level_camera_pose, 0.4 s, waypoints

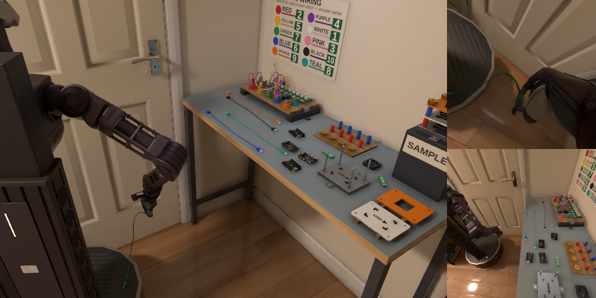R -293 955 1017, 11 95 -28, -51 30 81, 3, tips 15 28 91, 15 49 91, 6 38 53, -9 36 47, -18 35 43. Base. Camera 1446, 0 53 85, 100 -1 0
R427739504511595472449530581003t500500500i500500500m500500500r500500500l500500500 B500500500

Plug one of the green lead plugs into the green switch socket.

R426726507492598479469518593000t502519489i503484490l501499501
